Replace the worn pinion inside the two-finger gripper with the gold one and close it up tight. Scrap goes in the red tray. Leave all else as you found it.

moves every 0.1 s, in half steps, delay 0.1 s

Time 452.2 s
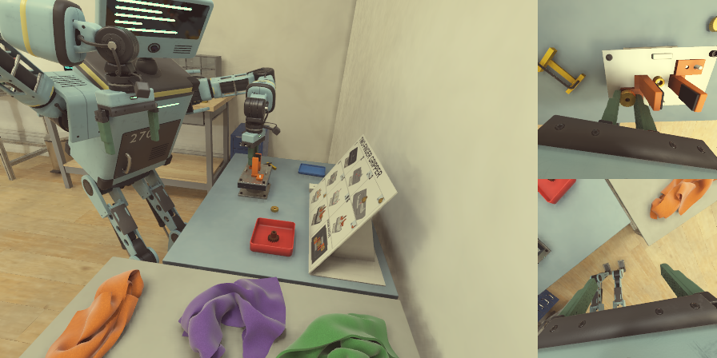C526 R424561412501600500450500413110e348499403 L492609507500600500461500408024e499539583

L500500500500612500500e501508502
L500502500500612500490
L500502500500612500500e500504497
L499500498500612500500
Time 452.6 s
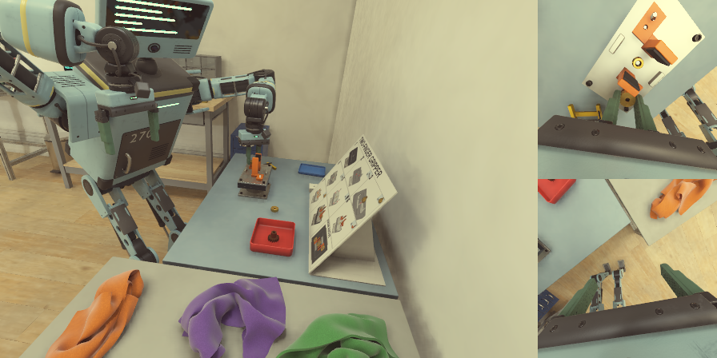C526 R424561412501600500450500413110e348499403 L492609507500600500405500467024e500541584

L499500498502612499500
L500500500502596499510e501504502
L501502502500518500508
L500500500500436500500
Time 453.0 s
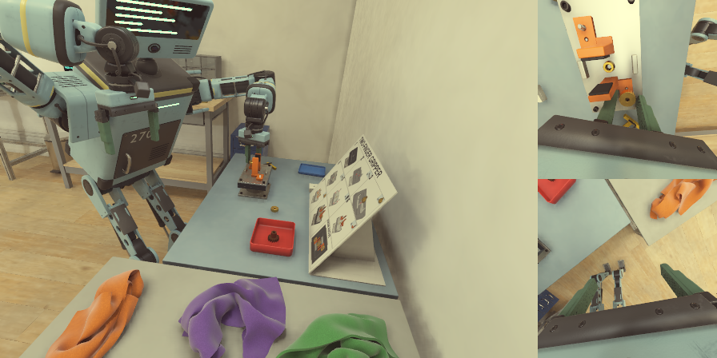C526 R424561412501600500450500413110e348499403 L492609507500600500411500546033e500542583

L500500500500394500500e498490494
L500500500500388500500
L500500500501388502500
L500498500501388502500e499490498
